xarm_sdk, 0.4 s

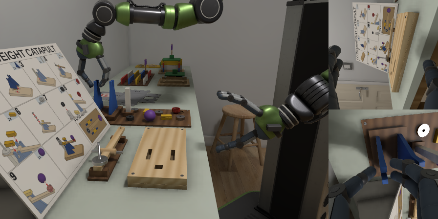R 554 -437 885, -8 7 -99, -76 65 11, 22, tips 0 -20 146, 12 19 147, -12 19 147. L 394 6 837, 76 -64 -4, -3 2 -100, 126, tips 0 75 145, 12 -74 147, -12 -74 147. Base. Camera 868 399 1069, -56 -77 -31, -81 59 0
right.set_servo_cartesian([553.6, -437.1, 885.5, 173.8, 0.1, -130.5])
right.set_gripper_position(145)
right.move_thumb(0.0, -20.0, 145.6)
right.move_index(11.5, 18.6, 146.5)
right.move_middle(-11.5, 18.7, 146.5)
left.set_servo_cartesian([394.0, 6.1, 837.4, -92.2, 0.0, -130.1])
left.set_gripper_position(850)
left.move_thumb(0.0, 75.1, 145.5)
left.move_index(11.5, -74.1, 146.5)
left.move_middle(-11.5, -74.1, 146.5)
base.move(0.0, 0.0, 0.0)

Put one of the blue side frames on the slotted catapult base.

right.set_servo_cartesian([553.7, -436.4, 867.4, 173.6, 0.0, -130.6])
right.set_gripper_position(149)
right.move_thumb(0.0, -20.3, 145.7)
right.move_index(11.5, 19.1, 146.9)
right.move_middle(-11.5, 19.1, 146.9)
left.set_servo_cartesian([393.9, 6.1, 837.4, -92.2, -0.1, -130.1])
base.move(-0.1, -0.1, 0.0)
